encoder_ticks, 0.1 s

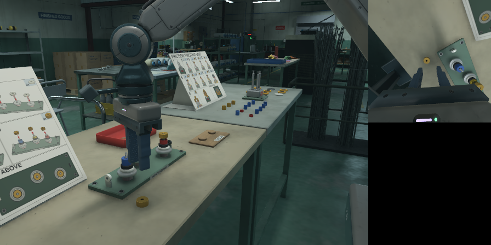R joints 12 32 33 100 -21 54 -35, 558 105 95, -1 0 -100, 90 -44 -1, 35. Torso joints 493. Base. Camera 232 543 326, 44 -86 -27, -89 -46 0
2188,2415,2419,3189,1813,2663,1651,35,493,0,0,2048

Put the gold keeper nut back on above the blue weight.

2206,2458,2452,3229,1749,2607,1479,35,493,0,0,2048
